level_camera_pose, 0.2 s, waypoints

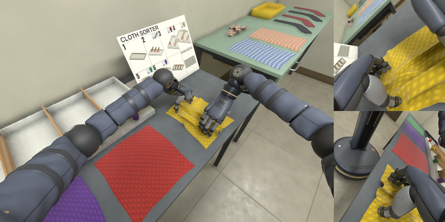R 194 509 382, -2 100 -1, -71 -2 -71, 69, tips 15 6 124, 21 90 125, 4 90 125, -12 90 122, -27 92 108. L 74 508 508, 1 100 1, -71 2 -70, 71, tips 15 -4 124, 21 -90 126, 4 -90 126, -13 -91 122, -28 -92 108. Base. Head 0 47. Camera 518, 0 73 68, 100 0 0
R548627346498600499429498429069t500500500i500500500m500500500r500500500l500500500 L519627377501600501429502430071t500500500i500500500m500500500r500500500l500500500 B500500500 E500500

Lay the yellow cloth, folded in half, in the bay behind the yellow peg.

R548626346498600499429498429065t500504500i500501499m500499500 L519625377501600501429502430071t500499501i500501500m500499500
